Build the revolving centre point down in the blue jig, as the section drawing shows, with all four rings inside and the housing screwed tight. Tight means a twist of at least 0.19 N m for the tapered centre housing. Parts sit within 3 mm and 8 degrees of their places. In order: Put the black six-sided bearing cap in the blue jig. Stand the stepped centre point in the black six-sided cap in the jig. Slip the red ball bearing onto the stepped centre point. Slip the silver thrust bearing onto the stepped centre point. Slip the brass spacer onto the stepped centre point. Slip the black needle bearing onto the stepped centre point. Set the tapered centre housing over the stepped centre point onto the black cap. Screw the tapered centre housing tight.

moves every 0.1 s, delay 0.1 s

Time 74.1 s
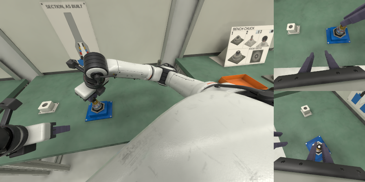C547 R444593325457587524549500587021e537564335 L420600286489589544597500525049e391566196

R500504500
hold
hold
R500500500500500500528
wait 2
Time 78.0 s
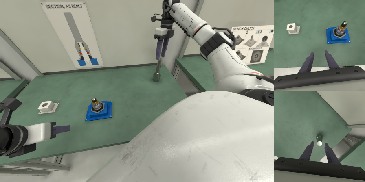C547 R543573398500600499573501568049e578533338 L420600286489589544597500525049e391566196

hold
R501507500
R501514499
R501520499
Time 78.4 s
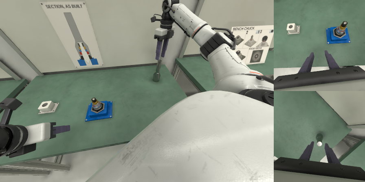C547 R543575398500600500573500568049e580534337 L420600286489589544597500525049e391566196

R500524500
R500526500
R500524500
R500519500
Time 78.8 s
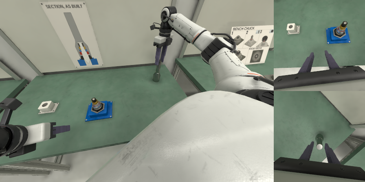C547 R543586398500600500573500568049e582537336 L420600286489589544597500525049e391566196

R500513500
R500507500
hold
hold
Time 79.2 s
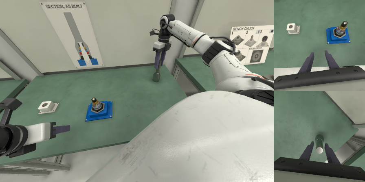C547 R543591398500600500573500568049e582539336 L420600286489589544597500525049e391566196

hold
R500499500500500500460
R500499500500500500460
R500500500500500500460
hold
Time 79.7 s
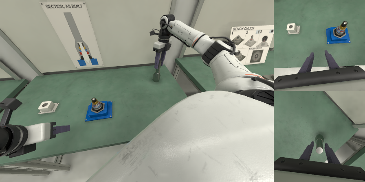C547 R543590398500600500573500568043e583538336 L420600286489589544597500525049e391566196

R500500500500500500460
R500500500500500500490
R499496500500498500490
R499489499500495500490
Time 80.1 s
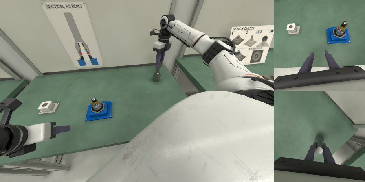C547 R543591398500600500573500569029e582538336 L420600286489589544597500525049e391566196

R496478497501491500500
R490465493501487501500
R482459486500483501500
R474466480500482500500
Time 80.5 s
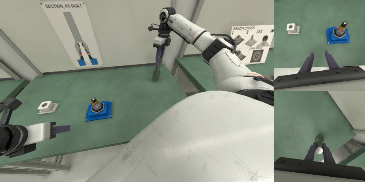C547 R539580395500600500558500581029e581536337 L420600286489589544597500525049e391566196

R467476475501482500500
R463483472500482501500e494493502 Le500500499
R461485470499482501500e491487502
R461486469500482500500e488485504
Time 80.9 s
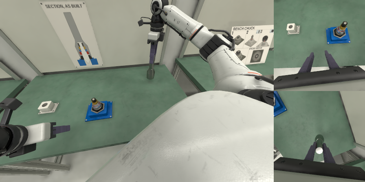C547 R524574383500600500534500594029e578533338 L420600286489589544597500525049e391566196

R461486469500481500500e486485504
R461486469500482500500e483485504
R461485470500482501500e481485504
R460485470500482501500e480484503
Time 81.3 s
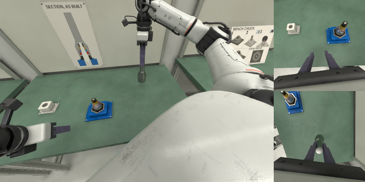C547 R507569370500600500507500600029e571527339 L420600286489589544597500525049e391566196

R460485469500482500500e478483502
R461486469500482500500e476481501
R461486470500482500500e472484501
R461485470500482500500e471483499
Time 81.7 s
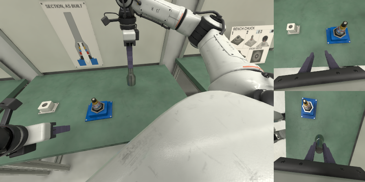C547 R490565357500600500479500598029e560520340 L420600286489589544597500525049e391566196

R461486470500482501500e470481497
R461485470500482501500e468484496
R461486470500482500500e465489495
R461486469500482500500e463490493
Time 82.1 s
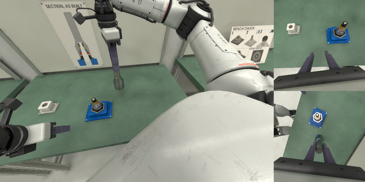C547 R473561344500600499453501588029e545513339 L420600286489589544597500525049e391566196

R461486470501482500500e464487490
R461485470501482501500e465481486
R462487470500482501500e465486485
R464488471500482500500e464490483
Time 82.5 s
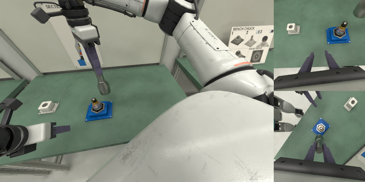C547 R456557331500600500431500572029e529508334 L420600286489589544597500525049e391566196

R470493476500484500500e469495485
R479499484501487501500e481500491
R489506491500491501500e491504497
R497510497e498505501
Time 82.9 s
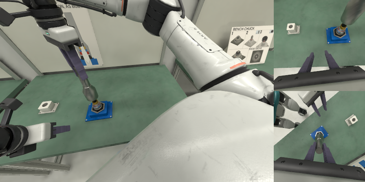C547 R446558324500600500418500557029e519508330 L420600286489589544597500525049e391566196

R501512499e501506503
R501511500500500500500e502506503
R501510499e502504502
R501509499
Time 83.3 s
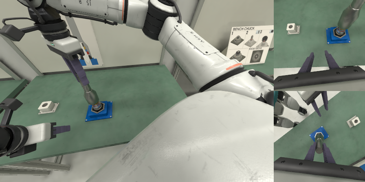C547 R446565324500600500417500556029e520511331 L420600286489589544597500525049e391566196

R500504499
R500499500
hold
hold
hold
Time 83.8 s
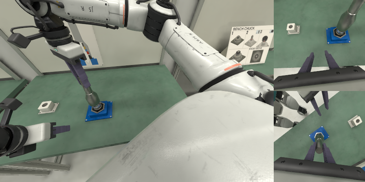C547 R446567324500600500417500556029e520512331 L420600286489589544597500525049e391566196

hold
R501495499
hold
R501495499
R501495499
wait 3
R501496500
R502498500
R502500500
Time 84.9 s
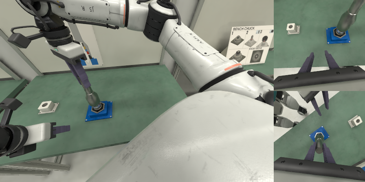C547 R446568324500600500417500556029e520512332 L420600286489589544597500525049e391566196

R501501499
R500501499
R500501499
R500501500
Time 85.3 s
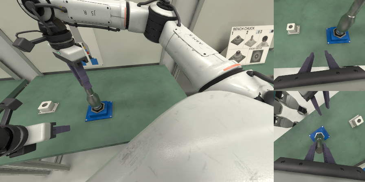C547 R446570324500600500417500556029e520513332 L420600286489589544597500525049e391566196

R500501500
R501501499
R501500499
R500500499
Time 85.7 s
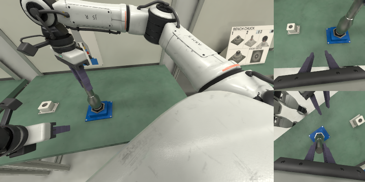C547 R446573324500600500417500556029e521515333 L420600286489589544597500525049e391566196

R500501500
R500501499
R501501499
R501501499
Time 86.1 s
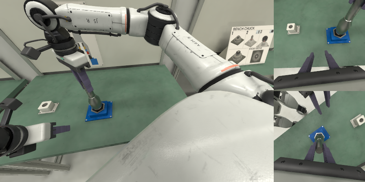C547 R446575324500600500417500556029e521516333 L420600286489589544597500525049e391566196

R501501500
R500500500
R500499499
hold
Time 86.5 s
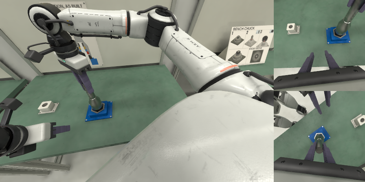C547 R446577324500600499417500556029e521517333 L420600286489589544597500525049e391566196

hold
R501498500500508500500
R501498499501518500500
R501498499501533499500
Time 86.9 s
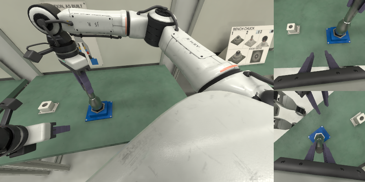C547 R446577324500600500425500566029e521516333 L420600286489589544597500525049e391566196

R500498499500546500500
R501498499500552500500
R501498499500554500500
R501498499500554500500e500492498
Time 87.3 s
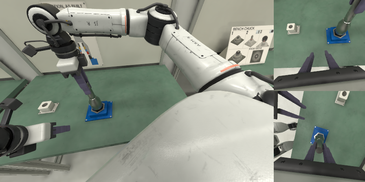C547 R446577324500600500490500599029e521515333 L420600286489589544597500525049e391566196

R501498499500554500500
R501498499500553500500
R501498499500553500500
R501498498500554500500
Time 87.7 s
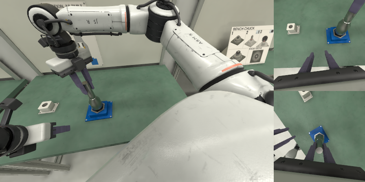C547 R446577324500600500565500576029e521512332 L420600286489589544597500525049e391566196

R501498498500554500500e499491497
R500498499499553499500
R500498499499554500500
R501498498500554500500
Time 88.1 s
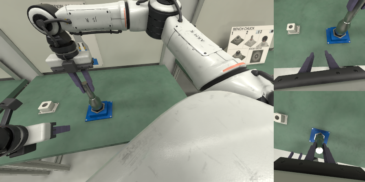C547 R446577324500600500600500505029e521509331 L420600286489589544597500525049e391566196

R500498498500554500500
R500498499500553500500e499491496
R500498499500552500500
R500498498500545500500
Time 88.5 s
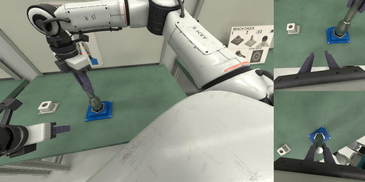C547 R446577324500600500573500432029e521506330 L420600286489589544597500525049e391566196

R500498499500534500500
R500498499499519500500
hold
R500498499500501500500
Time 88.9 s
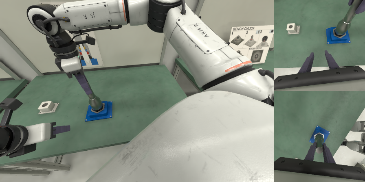C547 R446577324500600500547500412029e521505329 L420600286489589544597500525049e391566196

hold
hold
R500496500500500500500
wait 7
R500496499500500500515
R500500499500500500511
hold
hold
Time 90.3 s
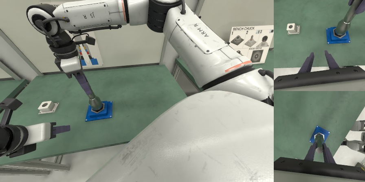C547 R446577324500600500546500411029e521505329 L420600286489589544597500525049e391566196

hold
hold
R501501501
R501501500500491500500
R500502499500478500500
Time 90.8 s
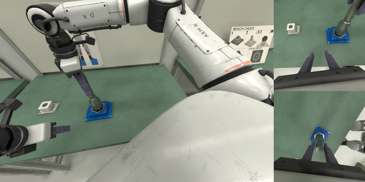C547 R446577324500600500548500412040e521505329 L420600286489589544597500525049e391566196

R500502499500464500500
R500501499500454500500
R500500500500449500500
R500500500500447500500
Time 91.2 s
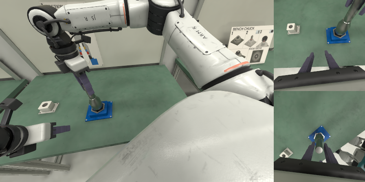C547 R446578323500600500588500453040e521508331 L420600286489589544597500525049e391566196

R500500500500446500500
R500500500500446500500
R500500500500446500500
R500500500500447500500
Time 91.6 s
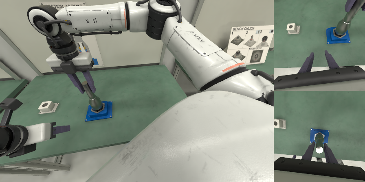C547 R446578323500600500595500531040e521512332 L420600286489589544597500525049e391566196

R500501500500447500500
R500500500500446500500e500503501
R500500500500446500500
R500500500500447500500
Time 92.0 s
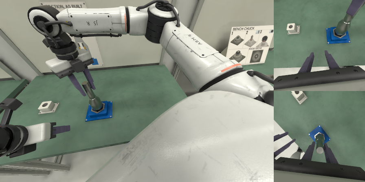C547 R446578323500600500543500590040e520514333 L420600286489589544597500525049e391566196

R500500501500447500500
R500500500500446500500
R500500500500446500500
R500500500500447500500
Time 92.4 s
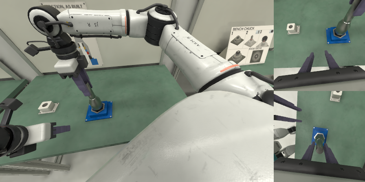C547 R446578323500600500464500593040e520517333 L420600286489589544597500525049e391566196

R500500500500447500500
R500500500500446500500
R500500500500446500500
R500500500500447500500e499501500
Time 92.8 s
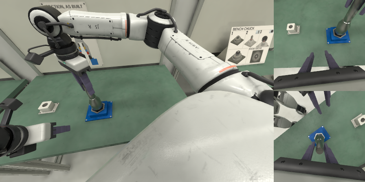C547 R446578323500600500408500539040e520519334 L420600286489589544597500525049e391566196

R500500500500447500500
R500500500500446500500
R500500500500446500500
R500500500500447500500
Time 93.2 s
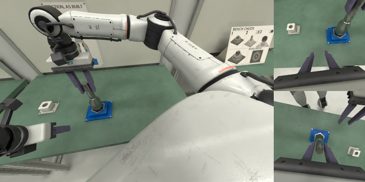C547 R446578323500600500408500460040e520520334 L420600286489589544597500525049e391566196

R500500500500452500500
R500500500501461500500
R500500500501475500500
R500500499500489500500
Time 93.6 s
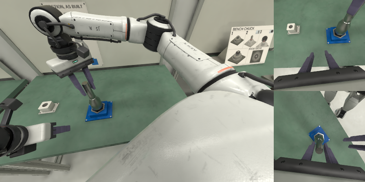C547 R446578323500600500451500413040e520521334 L420600286489589544597500525049e391566196

hold
hold
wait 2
R500500501
R500501501
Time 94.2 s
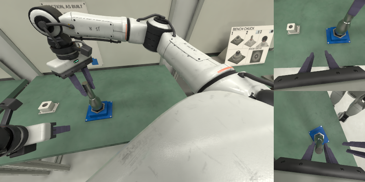C547 R446578323500600500456500410040e520522334 L420600286489589544597500525049e391566196

R500501501
hold
hold
R500500500500500500461
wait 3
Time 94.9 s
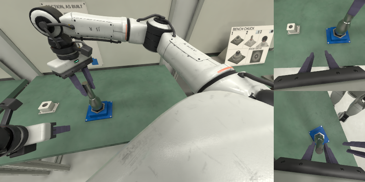C547 R446578324500600500456500410040e520522334 L420600286489589544597500525049e391566196

hold
hold
hold
R499500500500508500500
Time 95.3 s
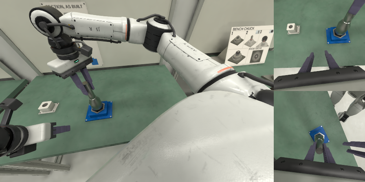C547 R446578324500600500456500410029e520522334 L420600286489589544597500525049e391566196

R499500500500521500500
R500500500500536500500
R500500500500547500500e500494499
R500500500500551500500
